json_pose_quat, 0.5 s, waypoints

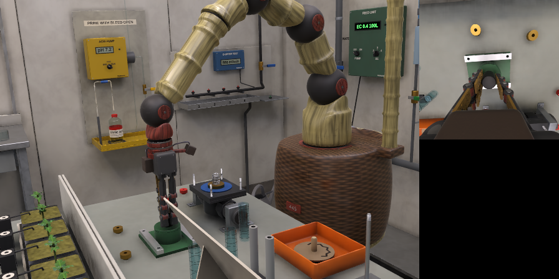R 656 -36 75, -1 0 -100, -21 -98 0, 32. Camera 1183 867 513, -59 -78 -23, -79 61 -5
{"arm": {"position": [0.656, -0.036, 0.075], "rotation": [0.002, 0.995, -0.104, -0.003], "gripper": 0.032}}

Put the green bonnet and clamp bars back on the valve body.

{"arm": {"position": [0.647, -0.038, 0.211], "rotation": [-0.001, 0.994, -0.105, -0.002], "gripper": 0.022}}
